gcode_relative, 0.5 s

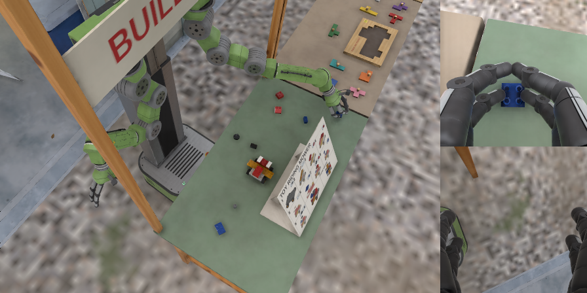R 158 -501 144, 20 -29 -94, -20 -95 25, 126, tips 18 -74 147, 18 74 147, -18 74 147, -18 -74 147. L 726 500 55, 63 18 -75, 26 -96 0, 0, tips 18 4 146, 18 -9 146, -18 -17 146, -18 17 146. Base. Camera 801 -612 1387, -29 39 -87, 80 60 0

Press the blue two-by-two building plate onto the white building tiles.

T1 G91 G1 X0.2 Y0.3 Z0.2
T2 G91 G1 X-16.3 Y-48.3 Z21.3 A0.0 B0.0 C-1.1 S0.0
T2 M100 (thumb) 0.0 0.9 -0.6
T2 M100 (index) 0.0 -0.9 -0.2
